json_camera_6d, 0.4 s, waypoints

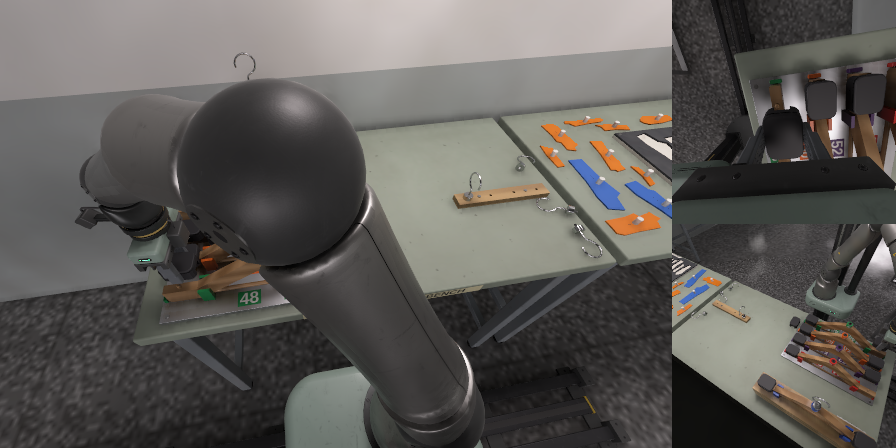R -306 81 582, -2 64 77, -12 -77 63, 47. Base. Camera 627, 0 -62 -79
{"arm": {"position": [-0.306, 0.081, 0.582], "rotation": [-0.993, 0.079, -0.089, -0.118, -0.766, 0.631], "gripper": 0.047}, "base": [0.000, 0.000, 0.000]}

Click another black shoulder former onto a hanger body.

{"arm": {"position": [-0.326, 0.108, 0.594], "rotation": [-0.986, 0.129, -0.107, -0.167, -0.776, 0.609], "gripper": 0.037}, "base": [0.000, -0.001, 0.000]}
